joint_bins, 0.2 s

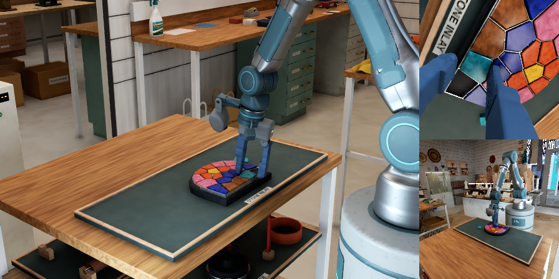R joints 27 24 127 8 20 60, 454 -204 937, 16 -3 -99, 99 -6 16, 46. Torso joints 210. Base. Camera 134 1070 1516, 29 -89 -35, -95 -30 -1

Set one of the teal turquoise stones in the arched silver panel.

131 125 122 127 137 126 144 128 128 128 128
